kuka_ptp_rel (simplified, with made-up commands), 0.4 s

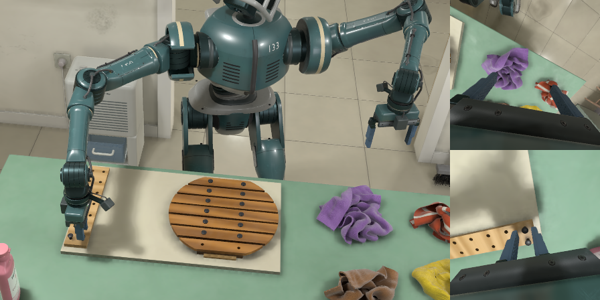R joints 96 59 -112 56 -77 78 -81, 515 -534 844, 0 0 -100, 97 -25 0, 27. L joints -30 129 32 100 122 -80 28, 438 338 1018, 0 0 -100, 0 100 0, 110. Torso joints 323. Base. Camera 1766 -457 2218, -73 18 -66, 18 98 6

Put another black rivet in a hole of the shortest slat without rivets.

R: PTP_REL {A1 -1.63, A2 -0.56, A3 -0.01, A4 -0.70, A5 -0.07, A6 -1.17, A7 -0.11}
